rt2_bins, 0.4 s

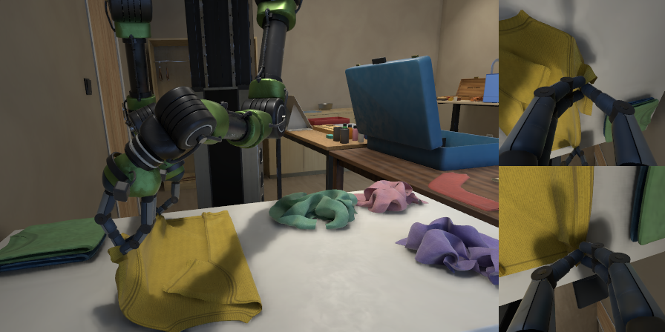R 300 -97 847, 12 -29 -95, 35 -88 32, 0, tips 0 -5 145, 12 5 147, -12 4 147. L 592 -3 907, 7 -22 -97, 23 -95 23, 0, tips 0 8 145, 12 -3 146, -12 -2 147. Base. Camera 1033 303 1149, -95 -19 -24, -18 98 -4

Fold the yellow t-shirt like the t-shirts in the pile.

0 125 136 130 116 121 126 255 128 128 128 128 128 128 128 128 128 118 152 136 114 127 135 255 128 128 128 128 128 128 128 128 128 128 128 128
